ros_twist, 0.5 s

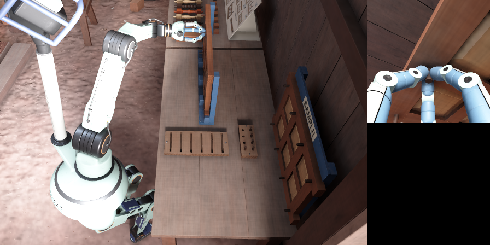R 668 160 296, 80 -60 -10, -7 7 -100, 4, tips 0 -9 145, 7 6 145, -10 4 145. Base. Camera -199 -757 1289, 37 46 -81, 77 -63 0

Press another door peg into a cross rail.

twist: {linear: {x: -0.004, y: 0.004, z: 0.001}, angular: {x: 0.00, y: 0.00, z: 0.00}}
gripper: {position: 0.000}
thumb: {thumb_x: 0.002, thumb_y: -0.018, thumb_z: 0.011}
index: {index_x: 0.018, index_y: 0.018, index_z: 0.014}
middle: {middle_x: -0.030, middle_y: 0.012, middle_z: 0.020}
cmd_vel: {linear: {x: 0.000, y: 0.000}, angular: {z: -0.002}}
